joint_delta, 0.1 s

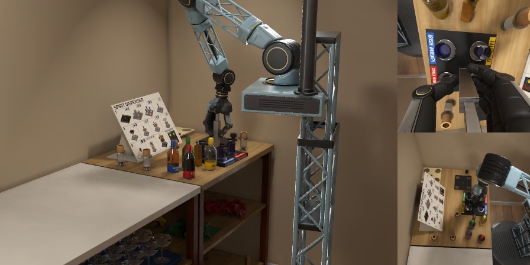R joints 11 56 -38 129 -84 -34 65, 418 -335 129, 10 0 -99, 96 -26 10, 21, tips 0 -21 175, 30 15 176, 0 23 179, -30 15 176. Torso joints 707. Base. Camera -310 2367 827, 28 -93 -24, -96 -29 1

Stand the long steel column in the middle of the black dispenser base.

R502506503498509500492485t500507497i500501500m500487496r500500500
